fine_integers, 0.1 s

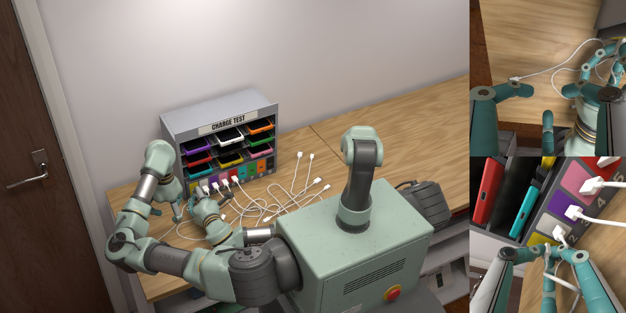R 616 145 49, 99 -3 -14, -14 -1 -99, 2, tips 0 -11 143, 5 7 144, -4 6 144. L 532 257 89, 0 0 -100, 61 -79 0, 47, tips 0 32 132, 28 -16 132, -27 -16 133. Base. Camera -543 495 1253, 69 -30 -66, -42 -91 -3
61632,14476,4868,-13024,13339,-11702,209,0,-1127,14291,451,659,14387,-449,648,14352,53229,25734,8944,29691,10205,-57,4719,0,3156,13228,2762,-1558,13230,-2738,-1560,13276,0,0,0

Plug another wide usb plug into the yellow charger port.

63027,14147,4941,-13035,13342,-11732,4273,0,1882,12073,-3033,-1803,10388,3004,-1718,10384,53424,25740,8809,29697,10214,-104,4730,0,3149,13229,2782,-1533,13221,-2744,-1572,13268,0,0,0
